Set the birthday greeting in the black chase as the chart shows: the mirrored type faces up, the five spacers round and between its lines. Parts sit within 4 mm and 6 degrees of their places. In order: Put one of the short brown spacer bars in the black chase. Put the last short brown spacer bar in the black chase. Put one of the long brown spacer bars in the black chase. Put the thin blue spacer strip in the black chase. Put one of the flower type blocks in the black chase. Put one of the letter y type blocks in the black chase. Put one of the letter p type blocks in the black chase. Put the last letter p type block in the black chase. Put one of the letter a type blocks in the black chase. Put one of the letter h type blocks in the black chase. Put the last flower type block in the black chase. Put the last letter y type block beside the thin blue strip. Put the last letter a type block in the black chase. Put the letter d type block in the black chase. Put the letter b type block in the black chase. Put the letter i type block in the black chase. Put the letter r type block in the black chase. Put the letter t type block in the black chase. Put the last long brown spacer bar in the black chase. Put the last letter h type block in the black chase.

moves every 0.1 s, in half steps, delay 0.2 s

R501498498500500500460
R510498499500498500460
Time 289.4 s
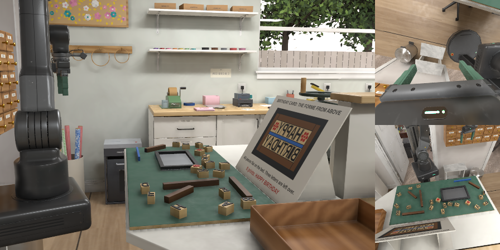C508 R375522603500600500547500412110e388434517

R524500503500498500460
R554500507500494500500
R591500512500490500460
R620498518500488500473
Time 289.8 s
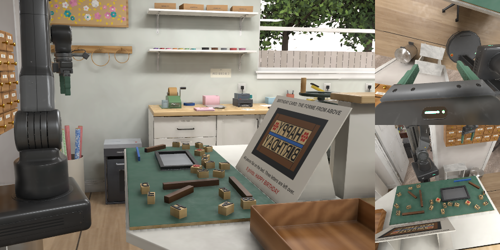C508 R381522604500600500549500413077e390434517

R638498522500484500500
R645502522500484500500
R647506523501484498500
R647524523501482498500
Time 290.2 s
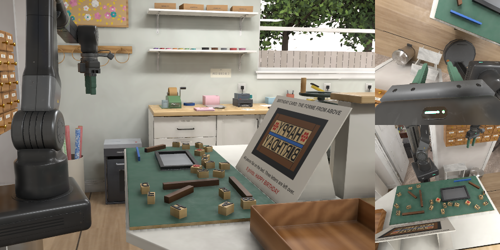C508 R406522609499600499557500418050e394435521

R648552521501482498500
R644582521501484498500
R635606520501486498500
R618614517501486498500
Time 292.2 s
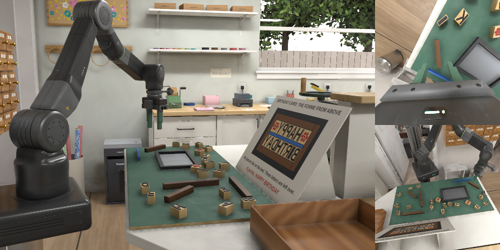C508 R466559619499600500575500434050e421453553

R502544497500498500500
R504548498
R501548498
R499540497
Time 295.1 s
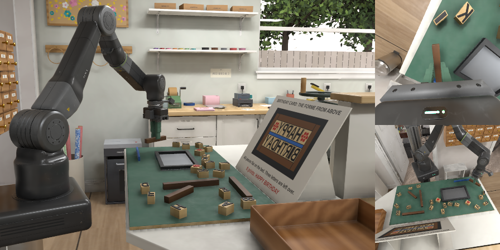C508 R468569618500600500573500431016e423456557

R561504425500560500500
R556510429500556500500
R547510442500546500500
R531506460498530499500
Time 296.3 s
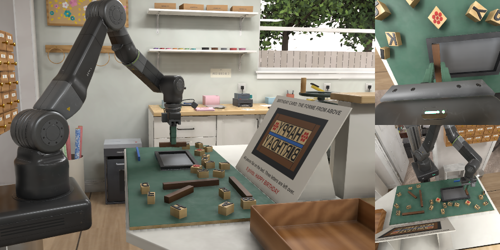C508 R486570596500600500518500402016e433453547

R500508500501498494500
R499512497501500491500
R499516497502500492500
R498516499
R498516499
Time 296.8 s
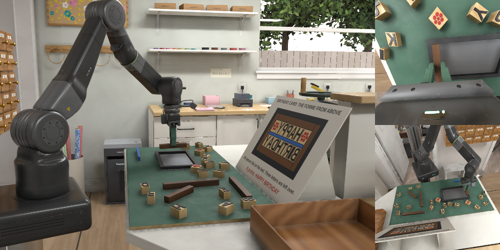C508 R486572596504600500519500402016e433453548

R493510496
R489502496
R492504498500500504500
R496510500498500508500
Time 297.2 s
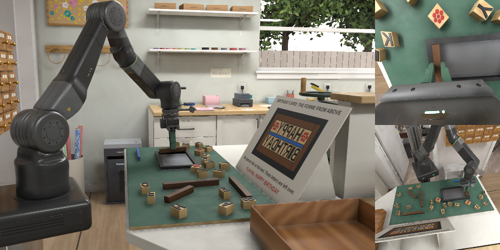C508 R486576596506600501519500402016e433454549

R496512502498500508500
R496506502499500506500
R497504501
R498504499501500503510
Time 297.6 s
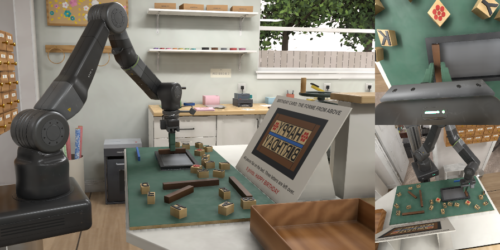C508 R485578597502600500519500402016e435456551

R498502499501500503506
hold
hold
hold
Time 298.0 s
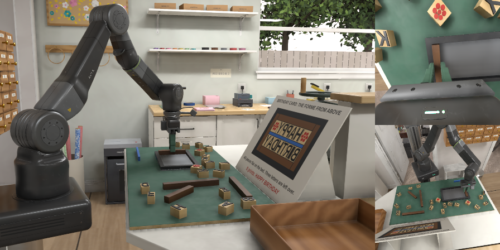C508 R485578597500600500519500402024e435457551

hold
hold
hold
R499484497
R499468495
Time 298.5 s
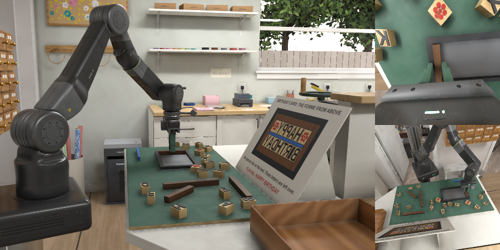C508 R485578597500600500519500402022e435457551

R500456484501498498500
R503454464500494500507
R505466429500488500500
R508482397500482500500
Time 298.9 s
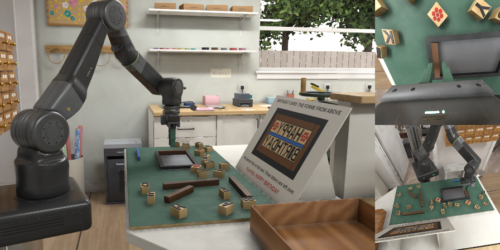C508 R485571595500600500520500402022e433453548

R511490376500478500500
R511496364500476500500
R510498362500476500500
R511498360498474499500
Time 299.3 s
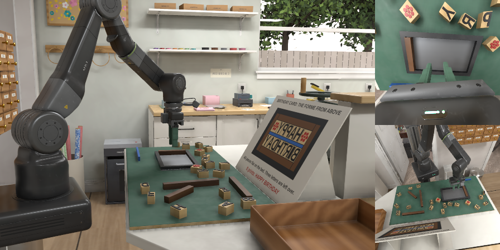C508 R488568571500600501534501406029e432446535

R511500360498474499500
R511500360498476499500
R511498360498476499500
R511498360498476499500
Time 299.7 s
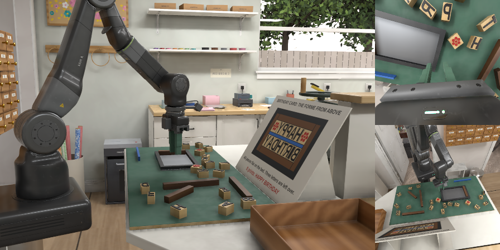C508 R491568537500600501554501416029e432440517

R511500360498476499500
R512502363498474499500
R512506367497476501500
R511510376497478501500
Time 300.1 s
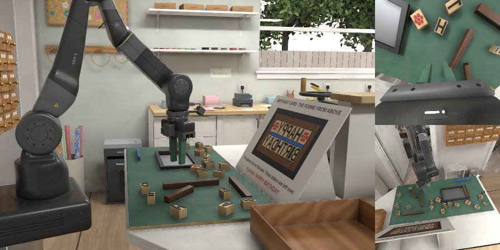C508 R494568510500600501567501426029e433439507

R509514396498482499500
R506514420498486499500
R505510449497490501500
R502506473
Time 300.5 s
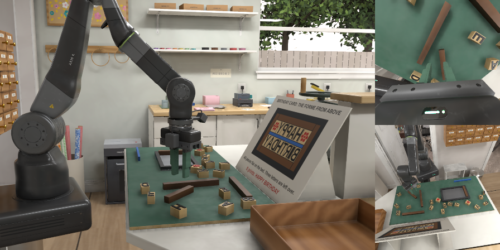C508 R496571483500600502579501438029e439440496

R502502489498498499500
hold
R499500502498500499500
hold
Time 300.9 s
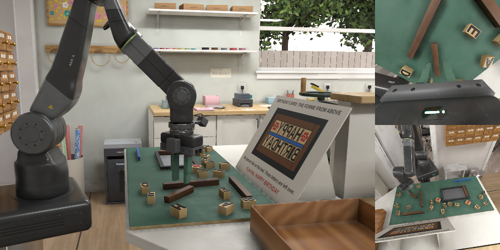C508 R497572479500600501580501440029e441441494

hold
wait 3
R498500503
hold
hold
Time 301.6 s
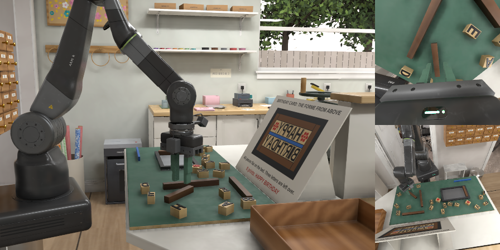C508 R497572479500600500580500440029e441441494

hold
R495506501
R490516501
R492522502
R496524500
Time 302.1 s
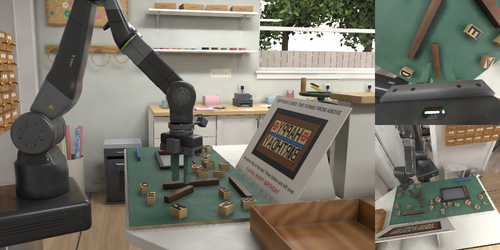C508 R497573480500600500580500440029e441441495

R497522501
R499518502
R497512501
R498506499500500500481
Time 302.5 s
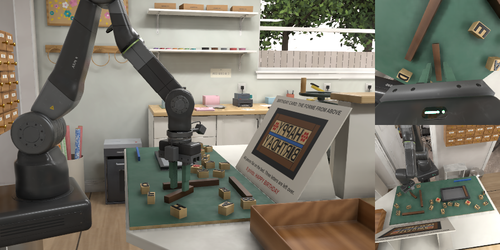C508 R496578480500600500580500440029e445443495

hold
R499500502
hold
hold
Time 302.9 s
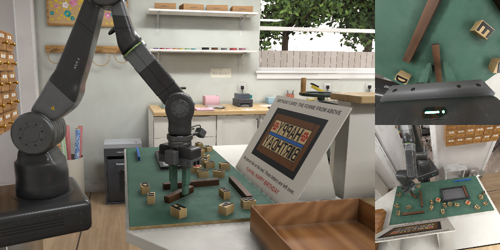C508 R496580480500600500580500440029e447444495

hold
hold
hold
hold
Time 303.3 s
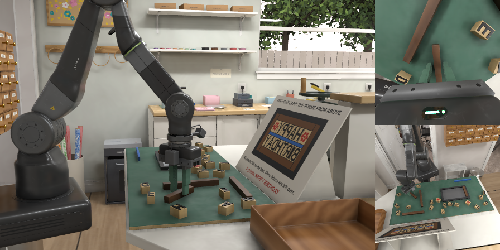C508 R496580480500600500580500440017e447444495

hold
R498498499500500500493
hold
hold
hold
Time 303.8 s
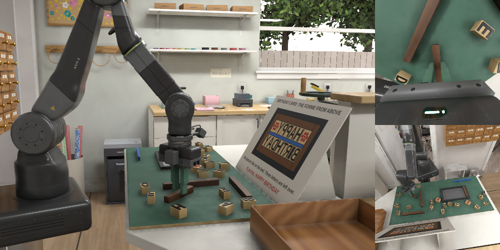C508 R496580480500600500580500440016e447444495

R499480502
R499462502
R496448502
R497446510500502500500
R497460533500510500500
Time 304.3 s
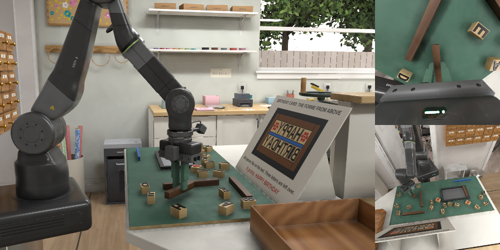C508 R496576480500600500580500440016e444442495

R499478560500518500500
R499490591500526500500
R499496611500532500500
R499500623503536499500
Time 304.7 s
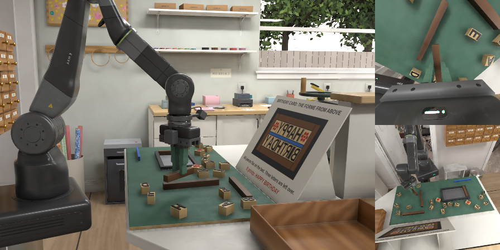C508 R496567489500600500573500432016e435438500

R499500626503538499500
R499500626502538501500
R498502625502536501500
R498506620503536499500
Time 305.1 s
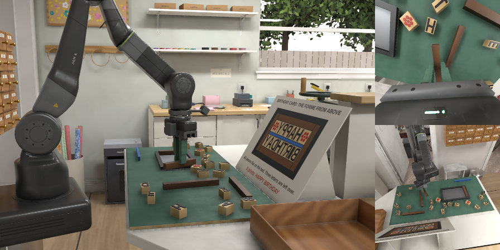C508 R495567516500600499552499414016e434439510

R499510611503534499500
R500512593503528499500
R499514572500522500500
R498512546500514500500
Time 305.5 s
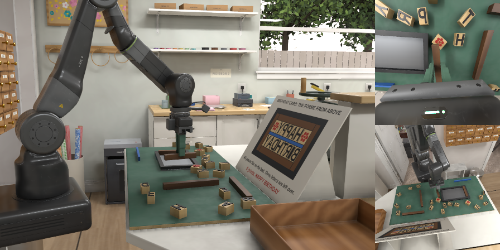C508 R495568542500600500528500404016e436443522

R500508523502506501500
R500502507503502499500
hold
R497498498
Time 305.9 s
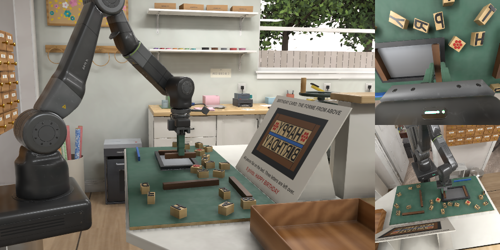C508 R495571551500600500519500402016e437444526

hold
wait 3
R499498497
hold
hold
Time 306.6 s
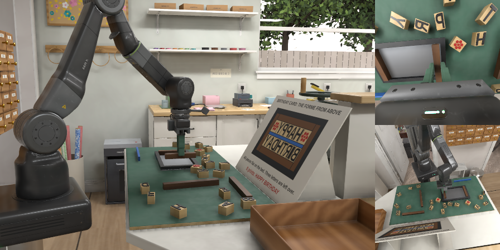C508 R495571551500600500519500402016e437444526

hold
R498502499499500497500
R498506499501500494500
R498512499502500492500
R497516498502500492500
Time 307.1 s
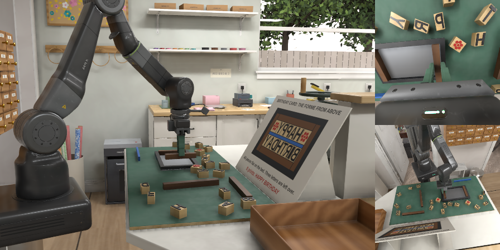C508 R495571551502600500519500402016e437444526

R497518498
R497516498
R494508499
R490502497
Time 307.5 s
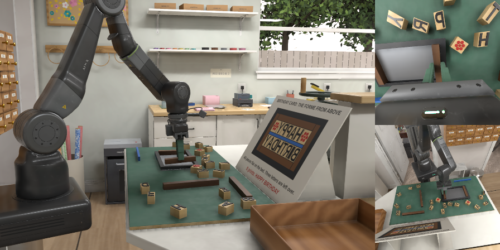C508 R495575551506600501519500402016e437445527

R493504496498500503500
R498510496498500508500
R499512495499500509500
R499508495499500506500
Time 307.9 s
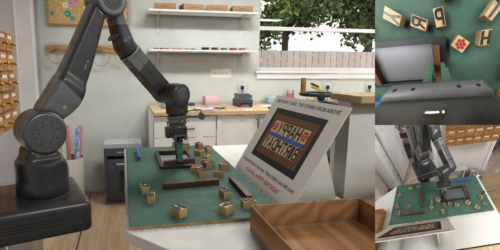C508 R494577551504600501519500402016e438445527

R499504495
R499502497500500500510
R499502497500500500506
hold
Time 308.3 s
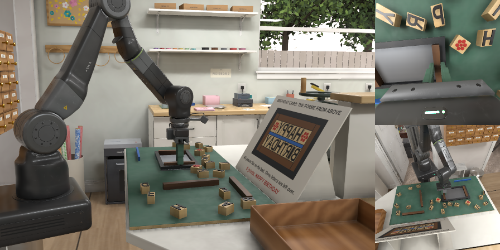C508 R494578550500600500518500402016e441447528

hold
hold
R498498499
hold
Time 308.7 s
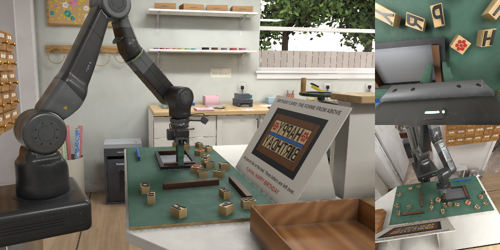C508 R494579550500600500518500402022e441447529

hold
R498480499
R498462496
R498450487
R500450472500498500507
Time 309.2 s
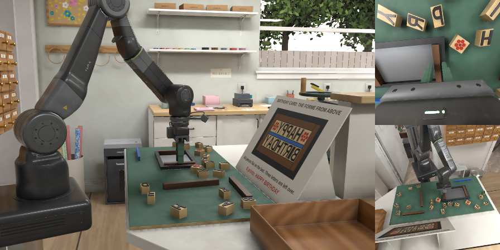C508 R494576550500600500518500402022e440447528

R501462440500496500500
R502478408500496500500
R503490385500494500500
R504498377500492500500
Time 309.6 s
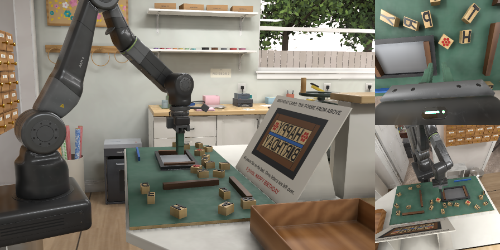C508 R495567537500600500521500402022e434441517

R503506378497494501500
R501510386497494501500
R501514405498494499500
R500516426498496499500
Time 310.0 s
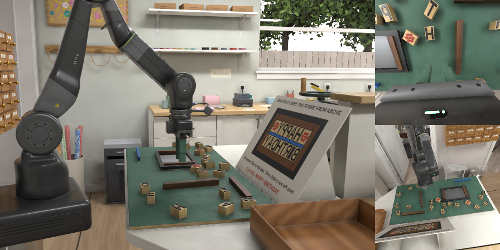C508 R496567514500600500525500403029e434439509

R503512453
R501506475
R499504490
hold
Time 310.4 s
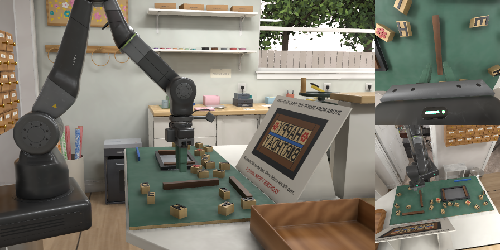C508 R496570500500600500528500404029e437440503

hold
R497500501
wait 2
R506512501
R510524503
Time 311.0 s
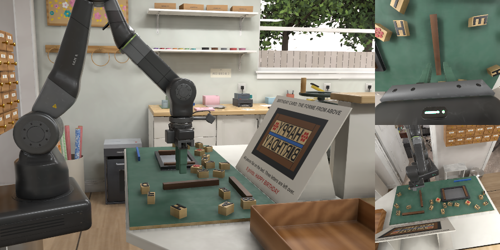C508 R496571499500600500528500404029e438440503

R508528502
R502524501
R498520499
R496518500
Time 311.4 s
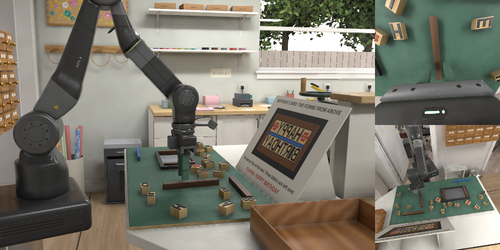C508 R498576499500600500528500404029e444443504

R497514501
R497508501500500500481
hold
hold
